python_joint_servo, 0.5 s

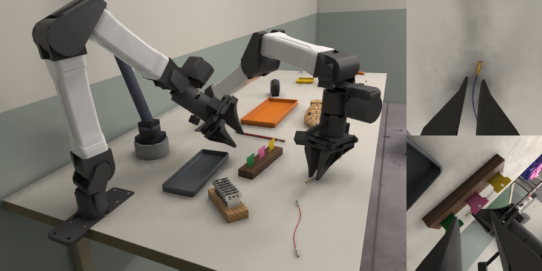R joints 70 -4 134 9 129 79, 258 26 72, 77 25 -59, 14 83 54, 40. L joints 30 59 42 80 86 92, 464 5 15, -5 -6 -100, -89 46 1, 17. Camera 589 -733 409, -46 81 -37, 88 47 -7
right.servo_j([1.220, -0.062, 2.338, 0.160, 2.255, 1.377])
right.gripper.move(0.040)
left.servo_j([0.517, 1.029, 0.726, 1.399, 1.498, 1.614])
left.gripper.move(0.017)

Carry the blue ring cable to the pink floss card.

left.servo_j([0.517, 1.025, 0.743, 1.375, 1.498, 1.618])
left.gripper.move(0.000)
